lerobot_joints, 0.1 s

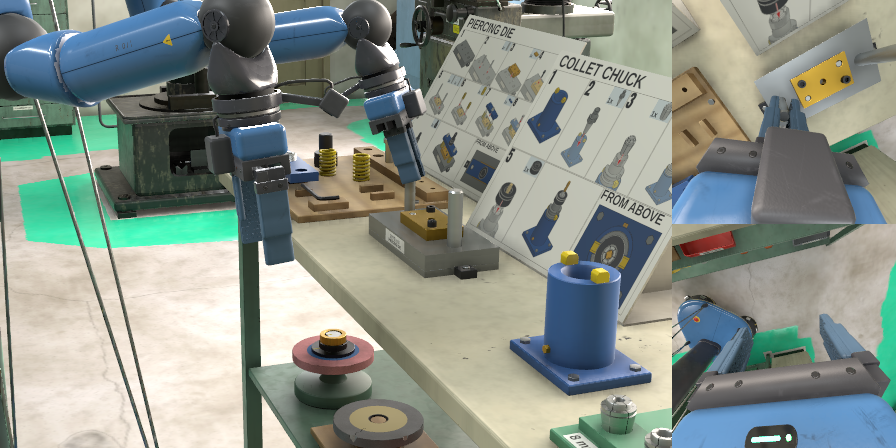R joints 8 19 88 1 -100 132, 574 -283 139, 13 -1 -99, 64 -76 9, 94. L joints 4 7 93 0 -81 0, 553 248 86, 33 1 -95, 6 -100 1, 15. Torso joints 830. Base. Camera 1061 -1270 489, -37 88 -29, 92 38 0
{"right_j1.pos": 8.1, "right_j2.pos": 19.5, "right_j3.pos": 87.7, "right_j4.pos": 0.6, "right_j5.pos": -99.9, "right_j6.pos": 131.7, "right_grip.pos": 100, "left_j1.pos": 4.1, "left_j2.pos": 7.1, "left_j3.pos": 93.1, "left_j4.pos": 0.5, "left_j5.pos": -81.1, "left_j6.pos": -0.4, "left_grip.pos": 16, "t1.pos": 830.3, "forward.pos": 0.0, "left.pos": 0.0, "turn_left.pos": 0.0}

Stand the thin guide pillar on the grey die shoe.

{"right_j1.pos": 8.1, "right_j2.pos": 19.5, "right_j3.pos": 87.6, "right_j4.pos": 0.6, "right_j5.pos": -99.9, "right_j6.pos": 131.7, "right_grip.pos": 100, "left_j1.pos": 4.1, "left_j2.pos": 7.1, "left_j3.pos": 92.0, "left_j4.pos": 0.5, "left_j5.pos": -79.9, "left_j6.pos": -0.4, "left_grip.pos": 0, "t1.pos": 830.4, "forward.pos": 0.0, "left.pos": -0.1, "turn_left.pos": 0.0}
